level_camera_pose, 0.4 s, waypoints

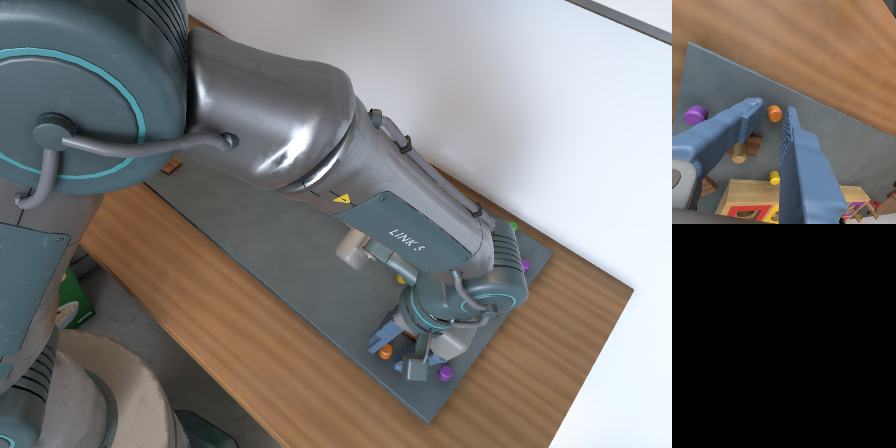R 118 624 297, -23 97 13, -83 -26 49, 26. Base. Camera 659, 7 78 63, 100 -9 0
R529656324477597513417474549026 B500500500

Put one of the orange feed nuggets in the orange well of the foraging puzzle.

R529657324477597513417474550026
